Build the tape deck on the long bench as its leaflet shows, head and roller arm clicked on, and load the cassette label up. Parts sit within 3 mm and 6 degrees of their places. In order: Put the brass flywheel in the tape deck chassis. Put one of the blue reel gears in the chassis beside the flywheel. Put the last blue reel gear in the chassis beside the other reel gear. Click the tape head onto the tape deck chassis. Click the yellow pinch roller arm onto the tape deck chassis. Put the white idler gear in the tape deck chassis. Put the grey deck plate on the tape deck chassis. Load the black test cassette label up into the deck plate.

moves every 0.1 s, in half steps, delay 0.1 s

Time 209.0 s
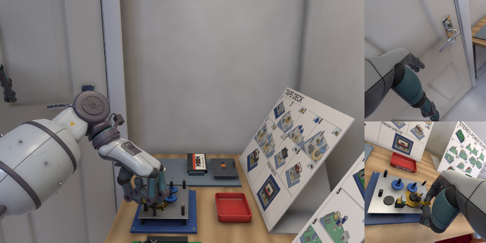C515 R477589402507600498589493455000t524542632i528568635m509556578e390574323 L361538455500600500469500405119t521513652i530370654m506370654e302574386

R500506500t501504499i501496499
R500500500t500501500i500499500
Rt500499500i500501500
R500500500
Rt500499500
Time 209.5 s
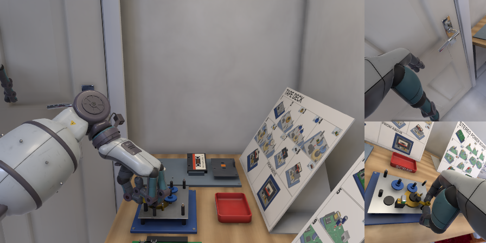C515 R477588402506600498589493455002t523540632i527570635m509556578e390575323 L361538455499600500469500405119t521513652i530370654m506370654e302574386

Rt500499500i500501500
Rt500495500i499504499
Rt500495500i499505499
Rt500497500m500500501
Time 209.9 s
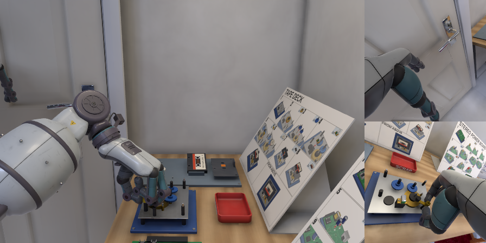C515 R477588402506600498589493455008t523536632i527573634m509556578e390575323 L361538455499600500469500405119t521513652i530370654m506370654e302574386

Rt500500501i499504501m500499506
R500498500500492500500t501502501m500498509e509494486
R500494500500486500500t501503501m500498509e511490472
R503492499500480500500i500501500m500500507
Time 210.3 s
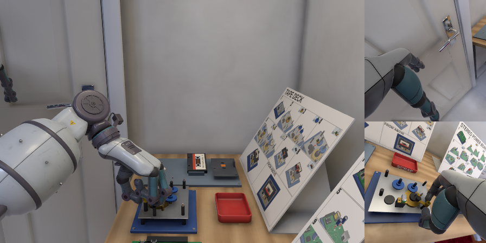C515 R477588403507600498591493460008t524537633i526577635m509554587e391573320 L361538455499600500469500405119t521513652i530370654m506370654e302574386

R503490499500476500500m500500505
R501494498500478500500m500500504
R500492500502482501500
R500494500502488501500
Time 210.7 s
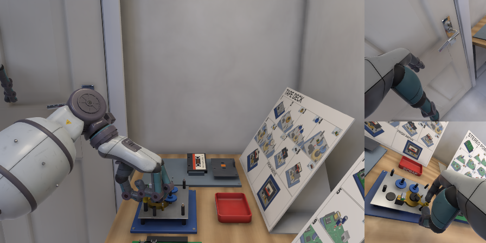C515 R477586402507600499596493473007t524539633i526577635m509554592e393572315 L361538455499600500469500405119t521513652i530370654m506370654e302574386

R500496500500492500500
hold
hold
R502500501502502501500
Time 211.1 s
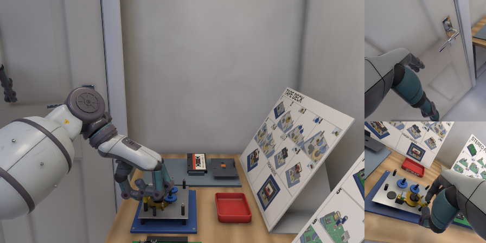C515 R477585402507600499597493478007t524539633i526578635m509554593e394570312 L361538455499600500469500405119t521513652i530370654m506370654e302574386

hold
hold
hold
hold
Rt500503500i500497500
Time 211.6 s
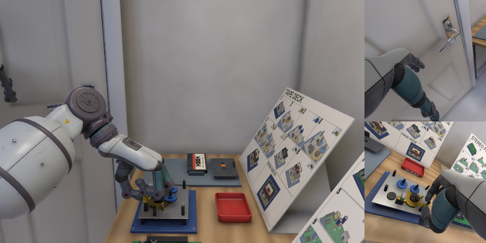C515 R477585403507600500597493477007t524539633i526578635m509554593e394571313 L361538455499600500469500405119t521513652i530370654m506370654e302574386

Rt500505500i501495500
hold
Rt500499499i501495500
R503502499t500498499i500495500
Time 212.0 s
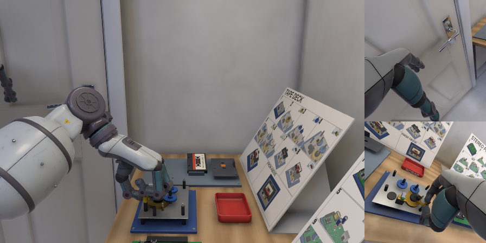C515 R477585403507600500597493477002t524542634i527573635m509554593e393571313 L361538455499600500469500405119t521513652i530370654m506370654e302574386

hold
Rt500499500i500498500
R500500500t500504499i500499499
Rt501506498i501498498m500500497
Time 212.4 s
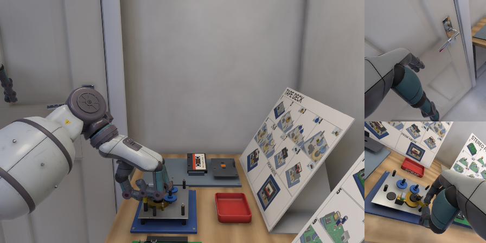C515 R477586402507600500597493477002t524539633i527569635m509554593e394571312 L361538455499600500469500405119t521513652i530370654m506370654e302574386

Rt501508497i501496497m500499496
Ri501496498
Ri501495498m500500496
Rm500500496
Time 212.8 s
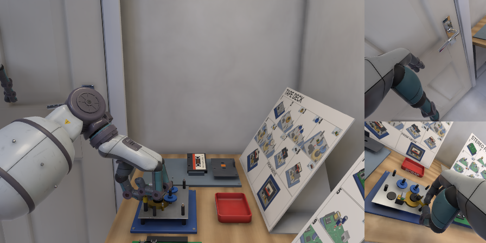C515 R477586402507600500597493477000t524541633i528569634m509553589e393571312 L361538455499600500469500405119t521513652i530370654m506370654e302574386

Rm500500496
Rt501507498m500500496
R500500500500496500500m500500496
R502500501500490500500
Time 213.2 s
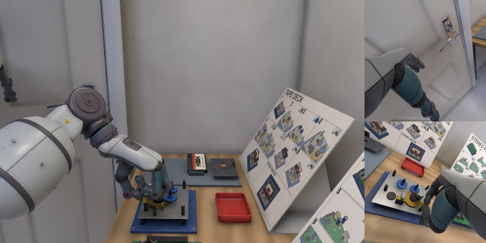C515 R477585402507600500597493478000t524541633i528568634m509554583e394570312 L361538455499600500469500405119t521513652i530370654m506370654e302574386

R502500501500482500500m500501497
R503500499500476500500
R503502499500476500500e514480456
R503502499500478500500i500496498m500502498
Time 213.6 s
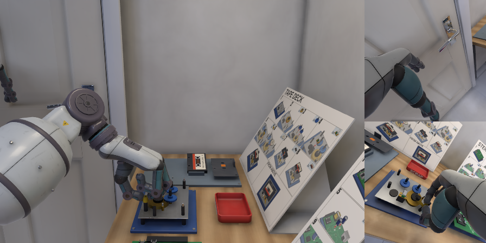C515 R477585403507600500599493492000t524541633i528568634m509555580e395568307 L361538455500600500469500405119t521513652i530370654m506370654e302574386

R502502501502484501500
R502502501502490501500
R503504499500494500500
R503506499500496500500
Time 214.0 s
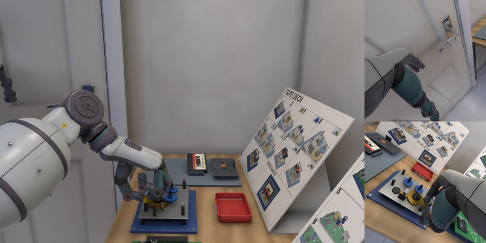C515 R477586403507600501600493502001t524541633i528568634m509556578e397565301 L361538455500600500469500405119t521513652i530370654m506370654e302574386

R503510499
R503512499
R503512499
hold
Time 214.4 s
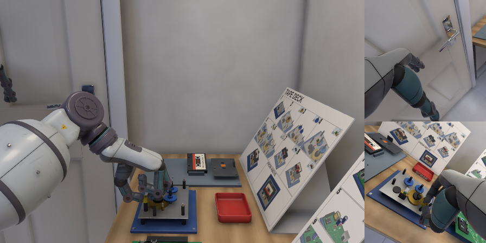C515 R477586403507600501600493504001t524541633i528568634m509556578e397565300 L361538455500600500469500405119t521513652i530370654m506370654e302574386

hold
hold
R502512501500498500500t501510496i501494498
R502518501500496500500
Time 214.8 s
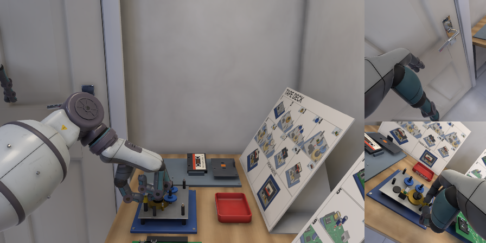C515 R477586403507600501600493504001t524541633i528568634m509556578e397565300 L361538455500600500469500405119t521513652i530370654m506370654e302574386

R503522499
R503526499499498502500
R503526499i501493497
hold
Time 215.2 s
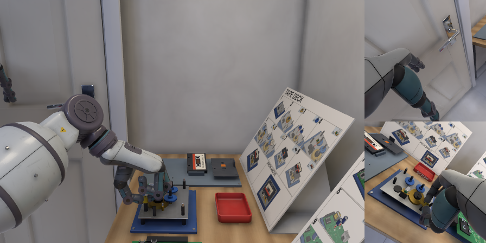C515 R477587403508600502599492506001t524541633i528568633m509556578e396564299 L361538454500600500469500405119t521513652i530370654m506370654e302574385

hold
hold
R502510501
R502498501
R502494501
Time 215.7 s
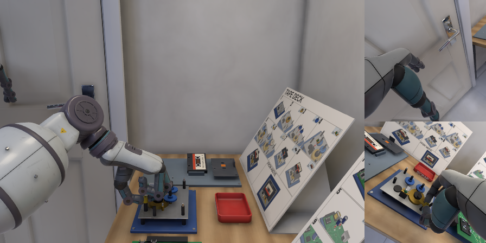C515 R477587403507600502600492506001t524541633i528568632m509556578e396565299 L361538455500600500469500405119t521513652i530370654m506370654e302574386

R502490501
hold
hold
hold
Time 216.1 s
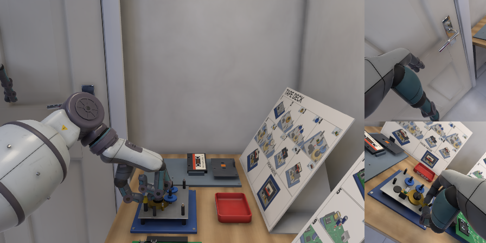C515 R477586403507600502600493506001t524541633i528568634m509556578e397565299 L361538455499600500469500405119t521513652i530370654m506370654e302574386

R503498499t501508497i501495498
R503500499t500503499i500498499
Rt500499500i500501500
hold
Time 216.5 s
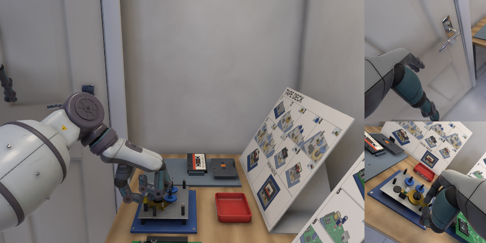C515 R478586403507600502600493507002t523540634i528568634m509556578e397565299 L361538455500600500469500405119t521513652i530370654m506370654e302574386

Ri500501500
Rt500500499i500501500
R500500500t500498499i499503500
Rt501494500i499509500m500499504
R500498500t501490501i498512501m500499507
R500492500t501491501i498513501m500500507e509496499
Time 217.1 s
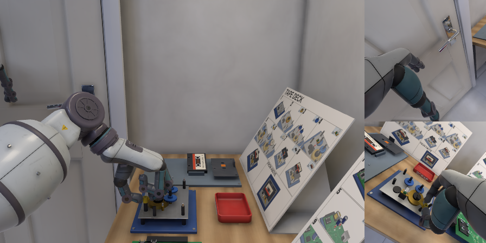C515 R478586403507600502600493506008t523536633i527572634m509556579e397565299 L361538455499600500469500405119t521513652i530370654m506370654e302574386

R501472504t500497499m500500507e518496503
R500456508t500501499m500500507e524498512
R499464516500492500500t500502499m500499506
R500484527500482500500
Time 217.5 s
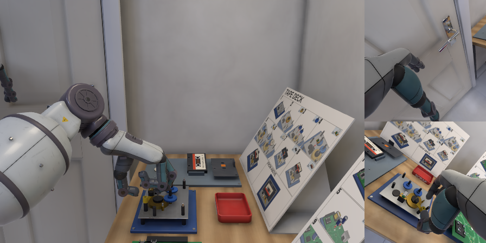C515 R478580404507600502599493507020t524530633i525585635m509555590e401564300 L361538455499600500469500405119t521513652i530370654m506370654e302574386

R502496540500472500500
R503500551499466502500
R503502558499464502500
R502502559500464500500
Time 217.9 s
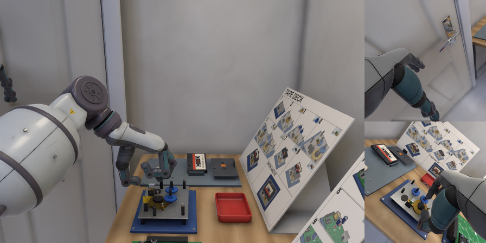C515 R478579413507600502596493528019t524530633i525585635m509555592e410561301 L361538455499600500469500405119t521513652i530370654m506370654e302574386

R502502559502462501500e550478501
R502502559502462501500e554476502
R502502559502464501500e552476508
R503502558502464501500
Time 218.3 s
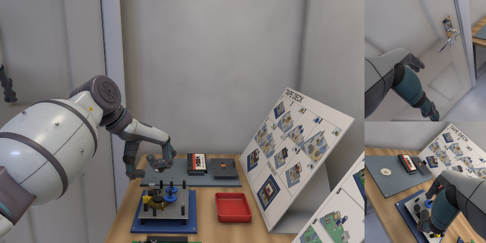C515 R478579426506600503584493553019t524530633i525585635m509555592e421556303 L361538455499600500469500405119t521513652i530370654m506370654e302574386

R502502559502462501500
R502504559501462503500
R502502559501464503500
R504502560504464501500
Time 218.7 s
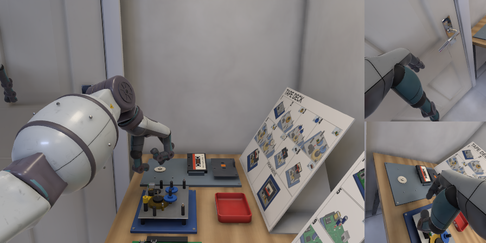C515 R478580439505600504567494574019t524530633i525585635m509555592e433550307 L361538455499600500469500405119t521513652i530370654m506370654e302574386

R502502559504464501500
R502500559502464501500
R502502555501462503500
R502504549501462503500
